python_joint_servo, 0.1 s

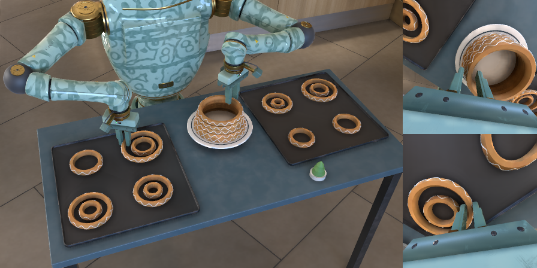R joints 88 55 -97 131 -139 97 78, 384 -211 23, 0 1 -100, -50 -86 0, 15. L joints 84 48 -73 133 127 -125 -23, 388 176 118, 0 0 -100, 51 -86 0, 28. Torso joints 225. Base. Camera 1516 -326 1084, -69 24 -68, 32 95 0
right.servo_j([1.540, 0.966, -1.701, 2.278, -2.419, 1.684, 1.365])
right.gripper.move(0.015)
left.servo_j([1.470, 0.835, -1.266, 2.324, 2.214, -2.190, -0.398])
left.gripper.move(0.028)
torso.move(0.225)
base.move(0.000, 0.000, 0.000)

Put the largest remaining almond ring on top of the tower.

right.servo_j([1.587, 0.972, -1.673, 2.306, -2.378, 1.733, 1.352])
right.gripper.move(0.009)
left.servo_j([1.523, 0.864, -1.260, 2.335, 2.278, -2.195, -0.392])
